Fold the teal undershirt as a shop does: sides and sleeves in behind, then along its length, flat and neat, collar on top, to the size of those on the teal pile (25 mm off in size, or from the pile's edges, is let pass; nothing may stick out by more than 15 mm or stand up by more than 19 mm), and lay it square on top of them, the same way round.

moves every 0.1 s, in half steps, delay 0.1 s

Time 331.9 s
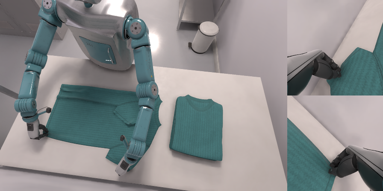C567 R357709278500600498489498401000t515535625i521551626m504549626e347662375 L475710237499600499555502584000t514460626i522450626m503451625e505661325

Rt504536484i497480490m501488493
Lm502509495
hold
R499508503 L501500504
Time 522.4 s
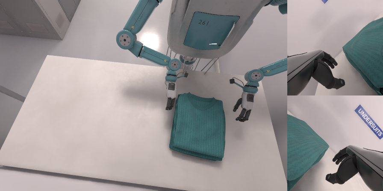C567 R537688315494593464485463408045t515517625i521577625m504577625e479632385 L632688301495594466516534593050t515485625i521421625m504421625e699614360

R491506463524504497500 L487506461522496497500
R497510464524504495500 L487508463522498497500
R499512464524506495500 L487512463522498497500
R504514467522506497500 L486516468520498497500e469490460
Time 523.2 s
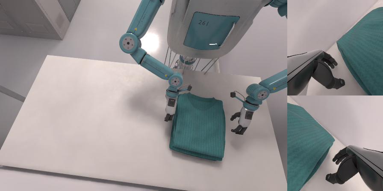C567 R537694304499600493478493403045t515517625i521577625m504577625e485629374 L627694289499600494514507599050t515485625i521421625m504421625e688612347

R519510491510500499500 L481510492508500499500
R522510495 L477510497506500499500
R520508495504500499500 L478508499
R516506496 L482504502502500500500
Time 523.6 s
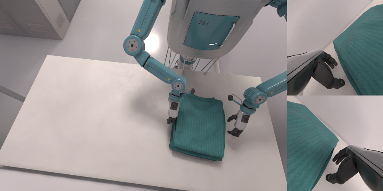C567 R542696302500600500477500403045t515517625i521577625m504577625e491630370 L622696288500600500514500599050t515485625i521421625m504421625e682613343

R512502496 L490502501
R508500499 L492500501
R506500499e503494494 L492498501
R506500499 L490498501
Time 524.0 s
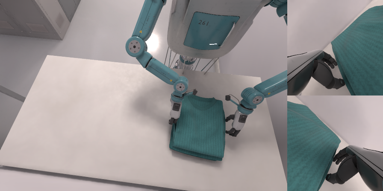C567 R544696302500600500477500403045t515517625i521577625m504577625e492630369 L620696288500600500514500599050t515485625i521421625m504421625e681613343

R508498499 L492500501
R508498499 L492500501
R508498497 L492498501
R508498497 L492498501
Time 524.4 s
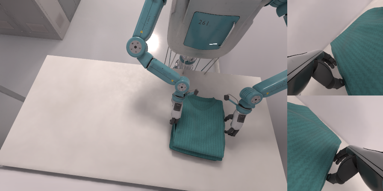C567 R546696302500600500477500403045t515517625i521577625m504577625e493629368 L618696288500600500514500599050t515485625i521421625m504421625e680613342

R508498499 L492498501
R508498499 L492498503
R508498499 L492498503
R508498499 L492498501
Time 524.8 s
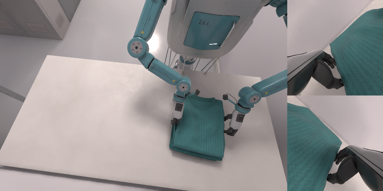C567 R547695301500600500477500403045t515517625i521577625m504577625e494630368 L617695289500600500514500599050t515485625i521421625m504421625e679614342

R510498499 L492498501
R510498499 L492498501
R508496499 L492498501
hold
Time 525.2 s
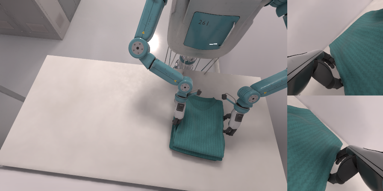C567 R549695301500600500477500403045t515517625i521577625m504577625e496630367 L615695289500600500514500599050t515485625i521421625m504421625e678614342

R502500500 L498498500
hold
hold
hold
R494498501 L506498499
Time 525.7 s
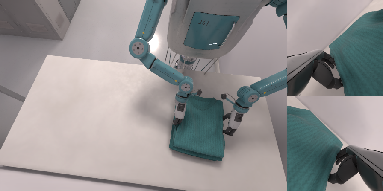C567 R549695301500600500477500403045t515517625i521577625m504577625e496630367 L615695289500600500514500599050t515485625i521421625m504421625e678614342

R490496501i500501501 L510496499
R484494502 L516494498
R482492502 L520492497
R480488503i500499500 L522488497
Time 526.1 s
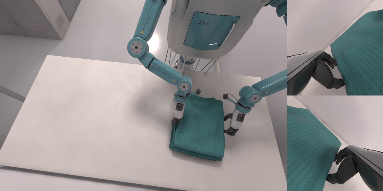C567 R546693301500600500477500403046t515516625i521578626m504577625e493629368 L618694288500600500514500599050t515485625i521421625m504421625e680613342

R478486503i500499499 L522486497e516482502
R476486505 L522486497500502500500
R474486505 L524484499
R476482505 L526482499500502500500
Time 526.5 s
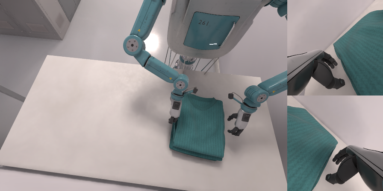C567 R541691302500600500477500403045t515516625i521577625m504577625e488627369 L623690288500600500515500599050t515485625i521421625m504421625e684609343

R478482505500498500500 L524482501500502500500
R478482505 L520484501
R482482504 L518484502500502500500
R484484504 L516484502500504500500
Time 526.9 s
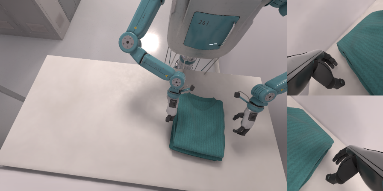C567 R537687303500600500478500402045t515516625i521577625m504577625e485626371 L627687288500600500516500599050t515485625i521421625m504421625e688607345

R486486504 L514486500
R488488502 L510488501
R490490501e490488499 L508490501
hold
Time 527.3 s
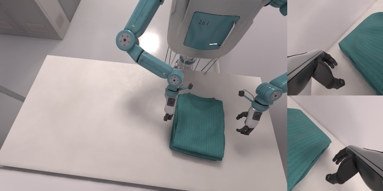C567 R534684304500600500478500402045t515516625i521577625m504577625e481623372 L630684288500600500517500598050t515485625i521421625m504421625e691604347

hold
hold
R501498506496498501500t500498500i500503500m500503500 L503500506496502501500t500502500i500499500m500498500
R500498512492496501500t500492500i500509500m500508500 L506498513492502501500t500508500i500493500m500493500
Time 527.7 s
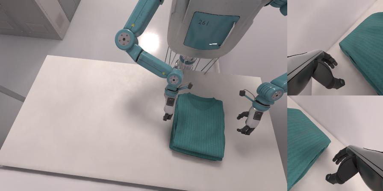C567 R534684304500600499479499402046t515516625i521577625m504578625e481623372 L630684288500600499518501598050t515486625i521421625m504420625e692604347

R498498518490496501500t500487500i500514500m500513500 L507498519490502501500t500513500i500488500m500487500
R499498522488496502500t500483500i500516500m500516500 L507498523488504504500t500516500i500484500m500484500
R497498523484496502500t501482499i500516500m500518499 L507498525486504504500t500517499i500484500m500483500
R497496527482496502500t501484498i500515499m500516500 L510496529484504504500t501515498i500489500m500485500
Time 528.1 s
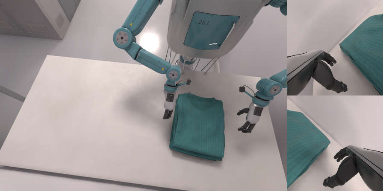C567 R534683308499600491481491402077t515501625i521593625m504593626e478624375 L632683292498600492520509598080t515500625i521406626m504406625e695605351

R498496531482496502500 L510496531482504504500i500492499
R500498532480494503500m500505500 L511498535480504505500
R500500534478494503500 L511500537480504505500t500501500i500497499
R501500538476492503500 L513500539478506505500e523502535
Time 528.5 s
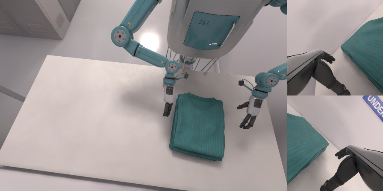C567 R534682315497597475486475404096t516488623i521606624m504606625e474627383 L634682299494597477522524594096t515512623i521395624m504394625e702607360

R501500540476492503500 L513500541476506505500
R501502542476494503500e488510534 L514500543476506505500
R503502542474494503500e492512533 L516502542477506507500
R505502542474492501500e492514535 L514502543477504507500
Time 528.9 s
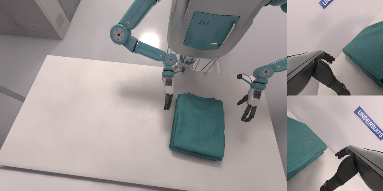C567 R534682323496590457492457410096t516488623i521606624m504606625e472629391 L637682308488591461525541588096t515512623i521394624m504394625e706608368

R508504543476492501500e494514535 L514504545477504507500
R508506543478492501500e498514533 L510506545477504507500
R508506543478494499500e500514530 L510508545477504507500
R508508543478494499500 L506508546477504507500
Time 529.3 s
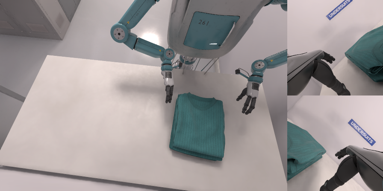C567 R536682330498583444497444417096t516488623i521606624m504606625e471631397 L639683316483584448525554580096t515512623i521394624m504394625e708609373

R507510541478494501500 L504510544479502507500
R509512539480494501500 L503510542479502507500
R509512537482494498500 L503510540480502505500
R509510535482494498500 L501512538482502504500
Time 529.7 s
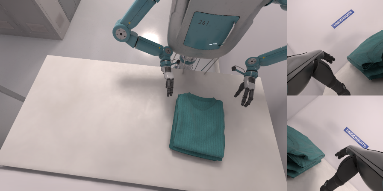C567 R538684339501573432500432427096t516488623i521606624m504606625e472635403 L640684325478574436523568570096t515512623i521394624m504394625e708614377

R508510533484494500500 L501512536483504506500
R508510531484496500500 L500510532485504506500
R508510527486496500500 L500510528486502504500
R507510523488496500500 L499510524488500504500
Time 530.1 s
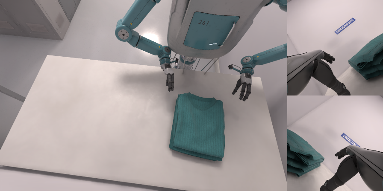C567 R540686346504563423503423437096t516488623i521606624m504606625e474639407 L640686332473563427521577560096t515512623i521394624m504394625e705620379

R505508520492498501500 L501508522490500503500
R504506518494498501500 L500506518492502503500
R503504510496498501500e505504495
R502502504
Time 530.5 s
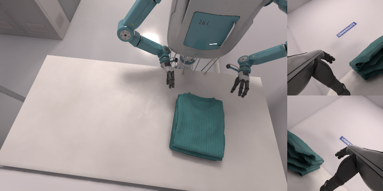C567 R541687350505559420504419441096t516488623i521606624m504606625e476640408 L641687336471559424520581555096t515512623i521394624m504394625e704623381

hold
R500500500
hold
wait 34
B492500500
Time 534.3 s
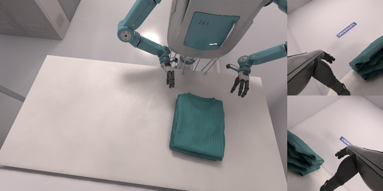C567 R541687349505559420504419441096t516488623i521606624m504606625e476640408 L640687336471559424520581555096t515512623i521394624m504394625e704623381

B478500500
B463500500
B452500500
B448500500
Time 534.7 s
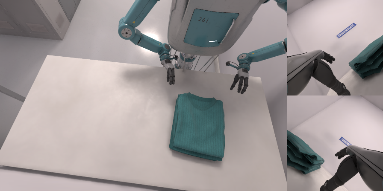C567 R543687360505559420504419441096t516488623i521606624m504606625e478640422 L642687347471559424520581555096t515512623i521394624m504394625e706623395

B451500500
B461500500
B475500500
B490500500
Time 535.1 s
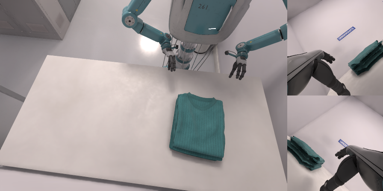C567 R546687379505559419504419441096t516488623i521606624m504606625e480640437 L645687366471559424520581555096t515512623i521394624m504394625e708623410

hold
hold
hold
hold
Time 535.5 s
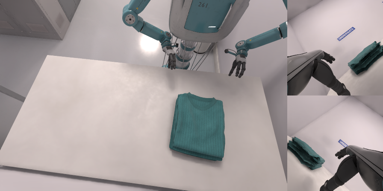C567 R546687381505559420504419441096t516488623i521606624m504606625e481640439 L645687367471559424520581555096t515512623i521394624m504394625e709623412

L500500502
hold
hold
hold
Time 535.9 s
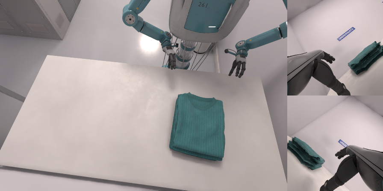C567 R546687381505559420504419441096t516488623i521606624m504606625e481640439 L645687368471559424520581555096t515512623i521394624m504394625e709623412

hold
hold
hold
hold
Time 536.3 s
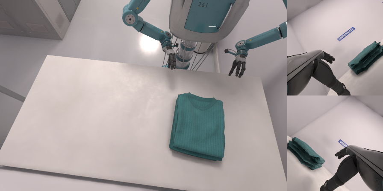C567 R546687381505559420504419441096t516488623i521606624m504606625e481640439 L645687368471559424520581555096t515512623i521394624m504394625e709623412

hold
hold
hold
hold
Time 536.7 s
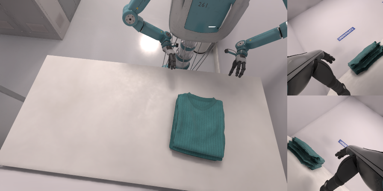C567 R546687381505559420504419441096t516488623i521606624m504606625e481640439 L645687368471559424520581555096t515512623i521394624m504394625e709623412

hold
hold
hold
hold
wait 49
done
